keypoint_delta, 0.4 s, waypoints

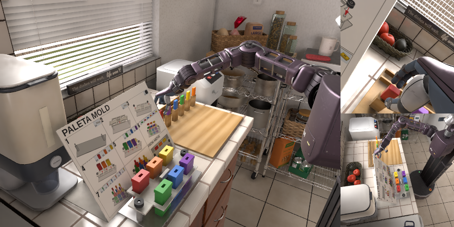R -21 528 983, -8 98 -16, -87 0 49, 26, tips 12 20 104, 20 58 105, 5 58 105, -8 34 56, -18 33 50. Base. Camera 643, 2 48 88, 100 -3 0

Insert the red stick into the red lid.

R501508499503501498495500503t500500500i500500500m500500500r500500500l500500500 B500500500
